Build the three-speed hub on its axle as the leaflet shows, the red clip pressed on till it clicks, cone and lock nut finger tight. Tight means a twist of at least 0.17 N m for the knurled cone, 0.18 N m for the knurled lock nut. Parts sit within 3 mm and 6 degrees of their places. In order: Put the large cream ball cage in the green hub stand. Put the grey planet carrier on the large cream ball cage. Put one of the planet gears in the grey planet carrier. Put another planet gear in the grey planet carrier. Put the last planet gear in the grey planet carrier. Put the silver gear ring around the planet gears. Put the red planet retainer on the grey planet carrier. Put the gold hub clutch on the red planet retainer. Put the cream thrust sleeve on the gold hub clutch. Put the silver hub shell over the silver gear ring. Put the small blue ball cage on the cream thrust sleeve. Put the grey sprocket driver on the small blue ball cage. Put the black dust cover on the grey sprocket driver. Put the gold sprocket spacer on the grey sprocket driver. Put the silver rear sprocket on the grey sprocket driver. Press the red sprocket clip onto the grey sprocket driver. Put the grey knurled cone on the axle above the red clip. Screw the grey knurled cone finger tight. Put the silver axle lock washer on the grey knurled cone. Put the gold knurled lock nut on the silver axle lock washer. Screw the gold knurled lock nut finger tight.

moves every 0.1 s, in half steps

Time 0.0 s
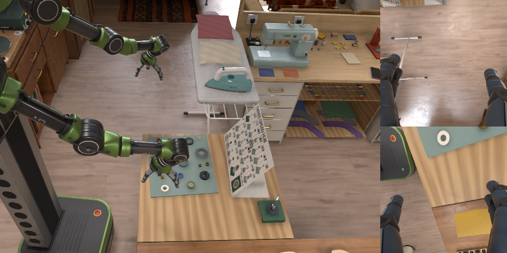C546 R488811467500600500600500493126t500425646i512574647m488574647e425726451 L460811654500600500400500507126t500575645i512426647m488426647e420721598

R496498498t500501500i500499500m500499500 L498496497
R503496488504494495500t500509500i500491500m500491500 L519488496504500495500
R516494471509484486500t500512500i500488500m500488500 L552476494511502485500
R526488454515472477500t500511500i500489500m500489500 L587462491517502475500
R529484442519466471500t500510499i500490499m500490499 L611450483522504469500
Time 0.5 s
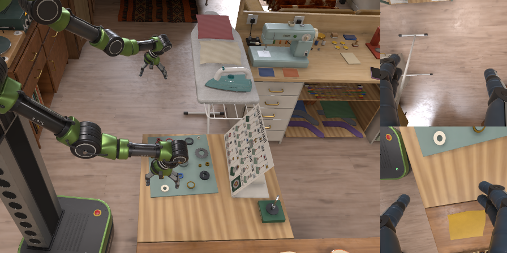C546 R491810463507600505600493501106t500438646i512561647m488561647e423728449 L468808654507600505401507508126t500575645i512426647m488426647e420722595

R524478435518462470500t500511500i500489500m500489500 L622440478522504466500
R518476433516460471500t500511500i500489500m500489500 L626434470521504465500
R510470433513458471500t500512500i500488500m500488500 L623428465520504463500
R504466430510458473500t500511500i500489500m500489500 L619426460519504461500
R494462428507456472500t500511500i500489500m500489500 L615422453518504460500
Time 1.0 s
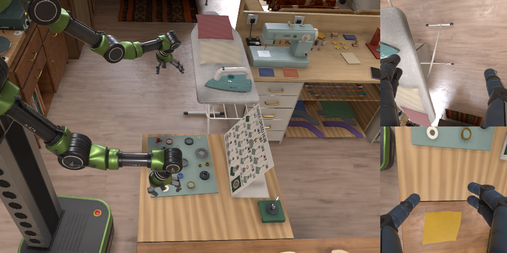C546 R495805451522596519593474526072t500455646i512544647m488544647e414735442 L493796649530594518405528513126t500575645i512426647m488426647e422725588

R486458423504456475500t500511500i500488500m500488500 L613418447515504459500
R477456421501454474500t500512500i500488500m500488500 L606412442513504461500
R468454419498454477500t500512500i500488500m500488500 L599410435512504459500
R455452419495452479500t500504499i500497499m500497499 L594406432510506460500
R447448417493452480500t500512497i500490498m500490498 L587404426510506460500
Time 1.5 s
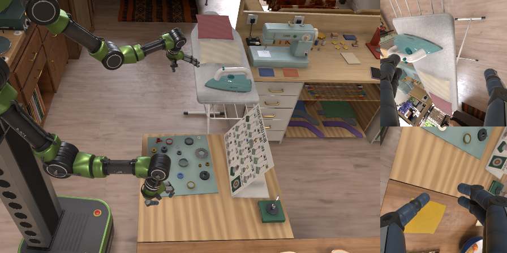C546 R490796436529592528576460551044t500469645i512530646m488530646e402742437 L513779638553581525415550518126t500575645i512426647m488426647e422729580

R437444417490452483500t500503499i500497499m500497499 L582402423508506460500
R427442417488452487500t500512497i500491498m500491498 L577400419506506461500
R414440417485452489500t500498501i500501501m500501501 L569398415505506459500
R404440416481454491500t500506499i500495500m500495500 L562396412503506460500
R397438420479454495500t500495502i500502501m500502501 L554394408503506460500
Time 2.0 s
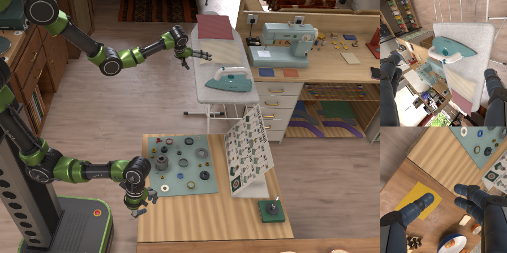C546 R476785421529591529552460575029t500478644i512523646m488523646e388747435 L528760623573564526431569524126t500575645i512426647m488426647e422732572

R391436421477456499500i500502501m500502501 L548394406500506460500
R387436427477458502500 L541394403499508461500
R383438432476462505500 L535392402497508462500
R380438437476464508500 L528390403497510462500
R378438441475466510500 L520390401496508461500
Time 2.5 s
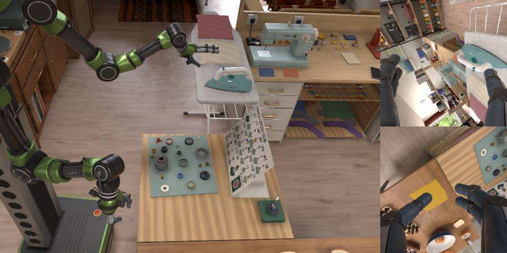C546 R455774407521595521530473591036t500473645i512526647m488526647e374750436 L537740604587544522451583526126t500575645i512426647m488426647e420734566

R374436446475468513500 L513390399494510462500
R373436452475470513500 L504390398493510463500
R371436456476474515500 L498390400493510463500
R372436460476476518500 L493390399493510463500
R374436466477478519500 L486390399490510463500
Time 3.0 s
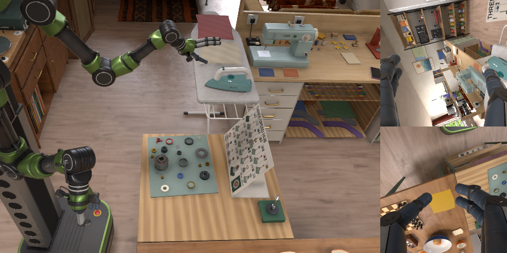C546 R431762397509599509514490598036t500473645i512526647m488526647e362750440 L538719585596522515474593525126t500575645i512426647m488426647e418737560

R378438472478480521500 L477390401488512464500
R403450479483484517500 L470392401488512464500
R436468487 L464392403487514465500
L456394403487514465500
L450394405485514466500
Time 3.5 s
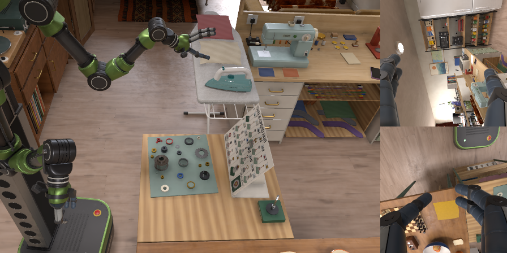C546 R416754394501600500506500600036t500473645i512526647m488526647e356750443 L532698566600501506498598518126t500575645i512426647m488426647e415739554

L444396407485514466500
L437396410484514467500
L429400413484516467500
L424400417484516467500
L421404422483516470500
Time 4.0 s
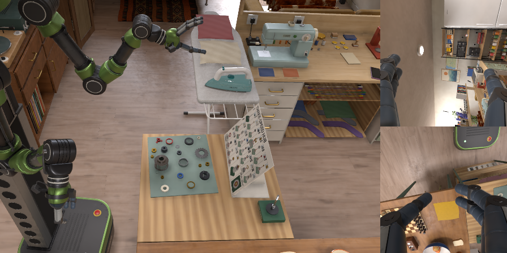C546 R416754394500600500506500600036t500473645i512526647m488526647e356750443 L521678549598480498520598507126t500575645i512426647m488426647e411741550

L420408427483516470500
L433428445485514476500
L456454463
hold
hold
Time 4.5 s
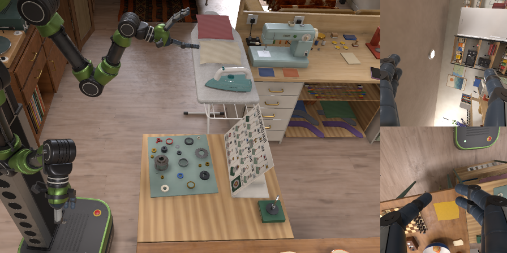C546 R416754394500600500506500600036t500473645i512526647m488526647e356750443 L511667540595468494532595498126t500575645i512426647m488426647e408742547

hold
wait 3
R496498501 L494498502
hold
R496498501 L494498502
hold
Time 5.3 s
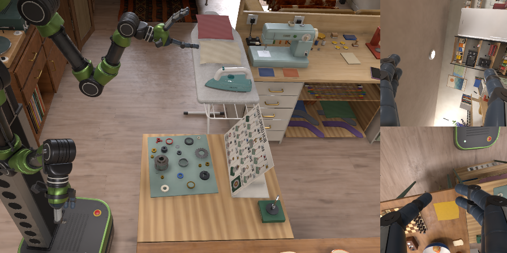C546 R415754394500600500506500600036t500473645i512526647m488526647e356750443 L511667540594468493532595498126t500575645i512426647m488426647e408742547

hold
hold
B500499502
B499496508
B498492516
B497489525
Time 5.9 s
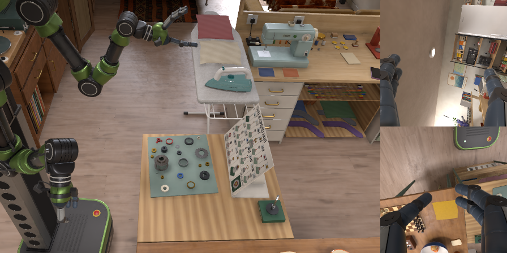C546 R418754394500600500503500600036t500473645i512526647m488526647e356750442 L509667544595468496532595498126t500575645i512426647m488426647e406742547

L495496496 B497485533
B496481540
B495477548
B494474555
B494471562
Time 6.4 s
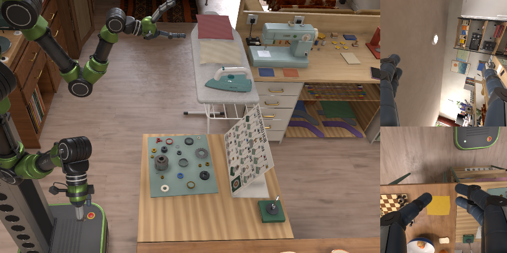C546 R431754396500600500487500599036t500473645i512526647m488526647e362750434 L496667558594468512532595504126t500575645i512426647m488426647e396742546

B494468567
B494466572
B494463577
B493462581
B493460584
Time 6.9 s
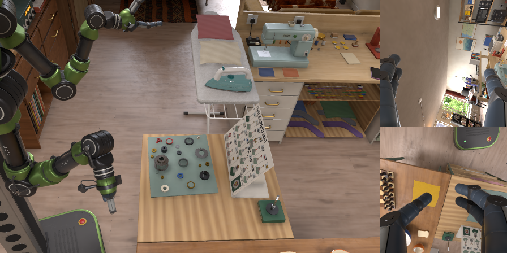C546 R451754404500600500461500592036t500473645i512526647m488526647e374750423 L470667578587468537530595512126t500575645i512426647m488426647e378742539

B493459586
B493458588
B493459588
B493459588
B493459587
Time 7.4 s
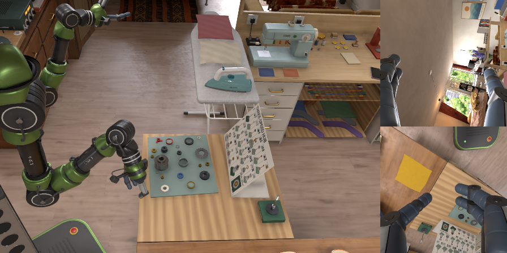C546 R471754420500600500434500575036t500473645i512526647m488526647e392750414 L436667591572468562524595521126t500575645i512426647m488426647e360742526

B493460585
B493461582
B493463579
B493465575
B494467570
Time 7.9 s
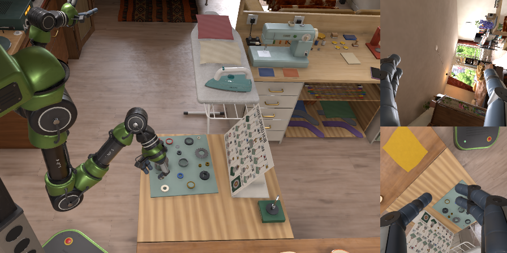C546 R484754439500600500416500554036t500473645i512526647m488526647e410750410 L402667593552468579518595527126t500575645i512426647m488426647e347742508

B494469564
B495472558
B495476551
B496480544
B496483537
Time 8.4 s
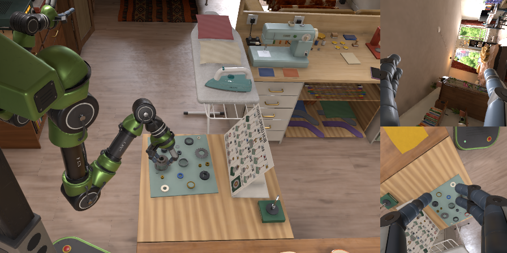C546 R490754453500600500407500537036t500473645i512526647m488526647e423750411 L381667589536468588512595530126t500575645i512426647m488426647e342742495

B497487529
B498491520
B499495511
hold
B499499502
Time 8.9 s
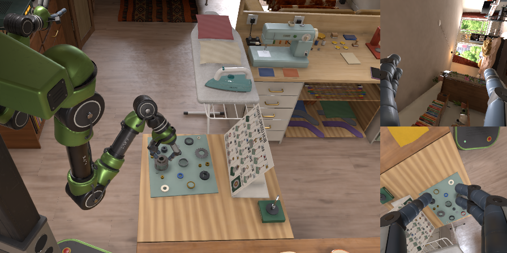C546 R491754457500600500405500532036t500473645i512526647m488526647e427750412 L374667587531468590511595530126t500575645i512426647m488426647e341742490

B499499502
B499498504
B500497506
B499496508
B499496509
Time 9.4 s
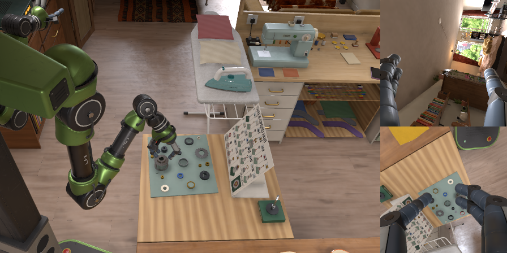C546 R491754459500600500405500530036t500473645i512526647m488526647e428750413 L372667586529468590510595530126t500575645i512426647m488426647e340742489

B499495510
B499494511
B498494513
B498494514
B499493515
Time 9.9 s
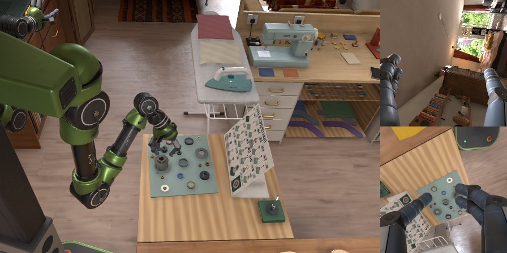C546 R492754462500600500403500526036t500473645i512526647m488526647e431750413 L367667584525468591509595531126t500575645i512426647m488426647e340742486

B499492516
B498492517
B498492518
B498492518
B498492518
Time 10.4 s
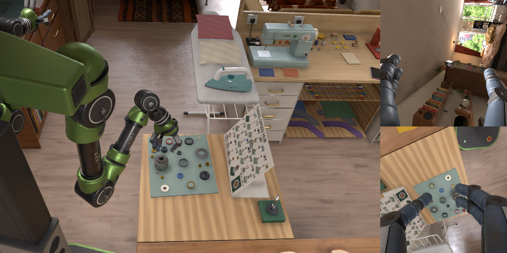C546 R492754467500600500402500520036t500473645i512526647m488526647e434750415 L360667582519468593507595531126t500575645i512426647m488426647e339742482

B497491518
B498491519
B498491519
B498492519
B498491518
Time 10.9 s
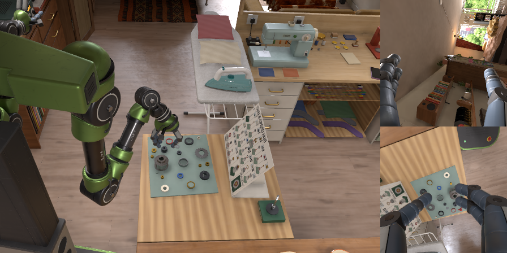C546 R493754473500600500401500513036t500473645i512526647m488526647e438750416 L353667578513468594505595532126t500575645i512426647m488426647e339742477

B498492518
B498492517
B498493516
B498492515
B498493514
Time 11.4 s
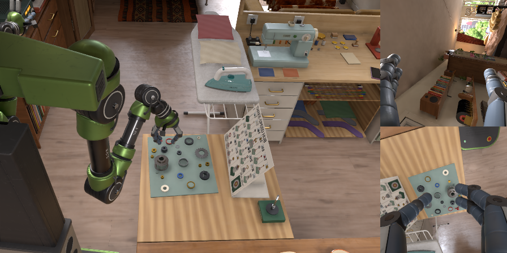C546 R493754477500600500400500507036t500473645i512526647m488526647e442750418 L347667574508468594503595532126t500575645i512426647m488426647e339742472

B499494514
B499495512
B499495511
B499495509
B499496508
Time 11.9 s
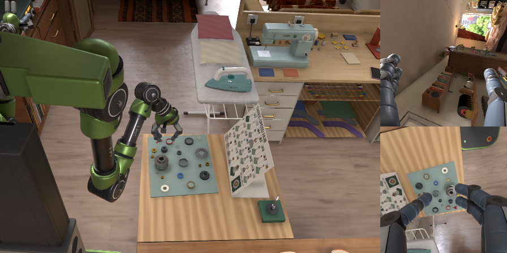C546 R492754481500600500400500503036t500473645i512526647m488526647e444750419 L343667572504468595502595532126t500575645i512426647m488426647e339742469

B499497506
B499498505
B500498504
hold
hold
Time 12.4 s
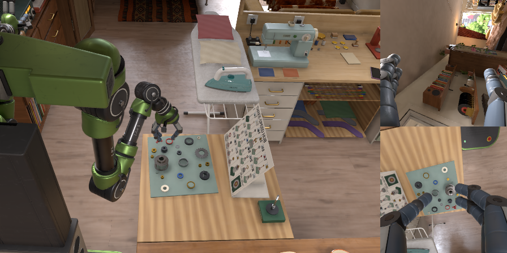C546 R492754482500600500400500502036t500473645i512526647m488526647e445750420 L342667571503468595501595532126t500575645i512426647m488426647e339742468

hold
hold
hold
hold
hold
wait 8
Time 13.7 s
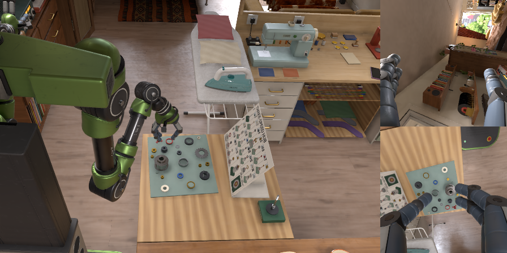C546 R492754482500600500400500502036t500473645i512526647m488526647e445750420 L342667571503468595501595532126t500575645i512426647m488426647e339742468

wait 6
R500502497 L500500497
R500506497e501508502 L500506497e500508500
R500516497e501516502 L500514497e500516500
R499524498e501528502 L498526497e500526503
R499534498e501538502 L498534497e500536503
R499544498e501546502 L498544497e500546503
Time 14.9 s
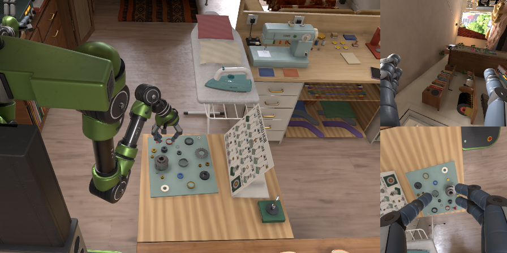C546 R492757482500600500400500502036t500473645i512526647m488526647e445753420 L342670571503468595501595532126t500575645i512426647m488426647e339745468

R499554498e500554500 L500552497e500554500
R500562497e498558497 L500562497e499560496
R500570497e497558492 L500570497e500564490
R500570497e497558492 L500570497e500564490
R498564497e498558497 L499564496e501562494
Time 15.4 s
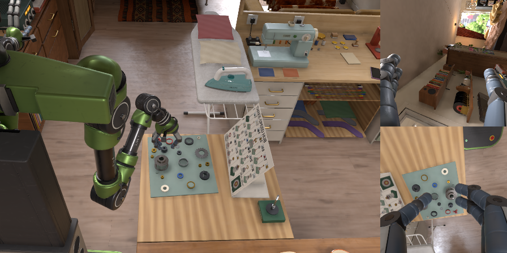C546 R492769482500600500400500502036t500473645i512526647m488526647e445764419 L342682571503468595501595532126t500575645i512426647m488426647e339757467

R499560498e500560500 L499558496e500560500
R499558498e501560502 L498556497e500560503
R499558498e501560502 L499558498e500560503
R500560497e501560502 L499558498e500560500
R500558497e501560502 L500558497e501558502
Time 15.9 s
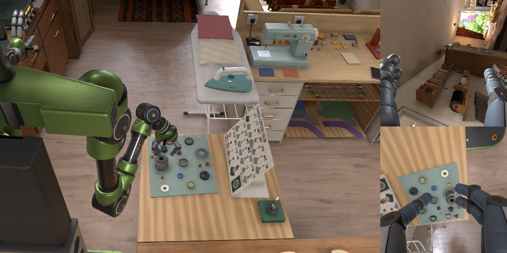C546 R492781482500600500400500502036t500473645i512526647m488526647e445775419 L342694571503468595501595532126t500575645i512426647m488426647e339768466

R500558497e501560502 L500558497e500560500
R500556497e501560502 L500556497e501558502
R499556498e502560503 L500556497e500558503
R499558498e501560502 L499558498e500560500
R499558498e501560502 L498558497e500560500
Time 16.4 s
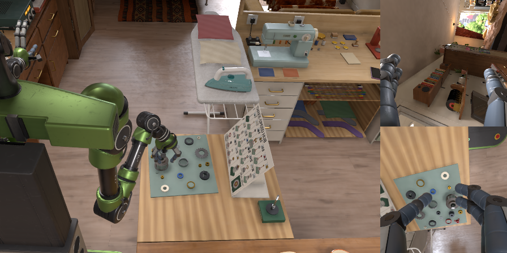C546 R492792482500600500400500502036t500473645i512526647m488526647e445786419 L342705571503468595501595532126t500575645i512426647m488426647e339779467

R499558498e501560502 L498558497e500560500
R500560497e500560500 L499560496e500560500
R500560497e500560500 L500558497e500560500
R500558497e501560502 L500558497e501560502
R499560498e500560500 L500558497e500560500
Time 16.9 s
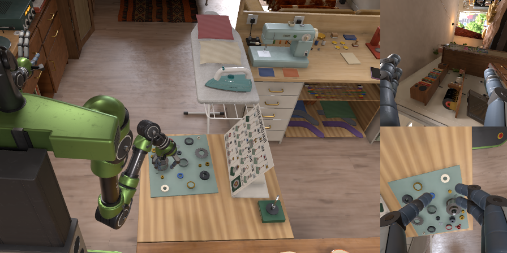C546 R492803482500600500400500502036t500473645i512526647m488526647e445797419 L342716571503468595501595532126t500575645i512426647m488426647e339790466

R499558498e501560502 L500558497e500560500
R499558498e501560502 L499556498e500558503
R500558497e501560502 L499558498e500560500
R500560497e500560500 L499560498e500560500
R500558497e501560502 L500558497e500560500
